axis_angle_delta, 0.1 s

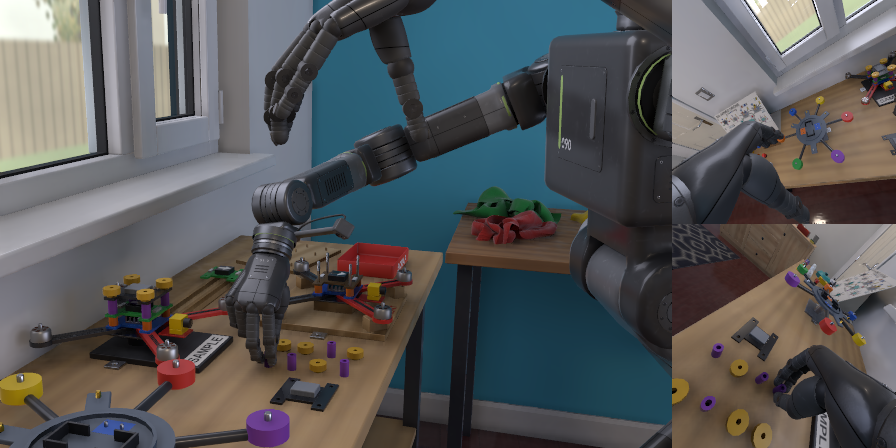R 525 37 780, -1 0 -100, 34 94 -1, 5, tips 14 37 124, 24 57 126, 6 55 125, -10 42 56, -22 42 51. L 450 386 1136, 0 0 -100, -100 0 0, 96, tips 15 12 123, 21 -106 124, 4 -106 125, -13 -107 122, -28 -104 102. Camera 509 978 1194, -8 -97 -23, -100 8 2

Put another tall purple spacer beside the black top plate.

right position: 0.0 0.0 0.0; gripper: 0.7; thumb: 0.0 0.0 0.0; index: 0.0 0.2 0.0; middle: 0.0 0.2 0.0; ring: 0.0 0.0 0.0; little: 0.1 -0.1 0.1
left position: 0.0 0.0 0.0
